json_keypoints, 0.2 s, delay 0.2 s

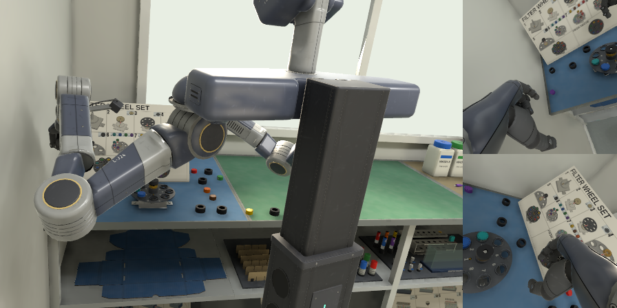R 560 74 142, 0 0 -100, 84 55 0, 25, tips 15 19 124, 15 75 125, 6 43 74, -10 41 65, -22 40 58. L 372 420 217, 0 0 -100, -100 0 0, 54, tips 15 1 124, 15 -94 125, 6 -43 75, -10 -40 66, -21 -39 59. Base. Camera -666 556 613, 82 -48 -32, -47 -88 11
{"right": {"points": [560.1, 73.8, 262.0, 541.3, 61.6, 141.9, 579.2, 86.3, 142.1], "thumb": [15.0, 19.0, 123.8], "index": [15.3, 75.0, 125.4], "middle": [6.1, 43.5, 73.9], "ring": [-9.5, 40.6, 64.6], "little": [-21.7, 39.6, 58.5]}, "left": {"points": [372.5, 420.1, 337.0, 335.1, 419.8, 217.1, 409.5, 420.1, 217.0], "thumb": [14.9, 0.8, 124.5], "index": [14.6, -93.9, 125.5], "middle": [6.0, -43.3, 74.6], "ring": [-9.9, -40.0, 66.1], "little": [-21.1, -39.3, 59.4]}, "base": [0.0, 0.0, 0.000]}

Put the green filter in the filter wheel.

{"right": {"points": [597.3, -34.7, 261.8, 576.2, -43.9, 141.9, 617.8, -26.8, 141.7], "thumb": [15.2, 18.3, 123.9], "index": [15.3, 74.9, 125.4], "middle": [5.7, 43.3, 73.2], "ring": [-9.5, 40.7, 64.8], "little": [-20.7, 38.6, 59.9]}, "left": {"points": [372.5, 420.3, 336.9, 334.9, 420.0, 217.0, 409.7, 420.3, 216.8], "thumb": [15.0, 1.4, 124.4], "index": [14.6, -94.1, 125.5], "middle": [6.0, -43.5, 74.1], "ring": [-9.9, -39.9, 66.1], "little": [-20.9, -39.3, 59.4]}, "base": [0.0, -0.1, 0.000]}
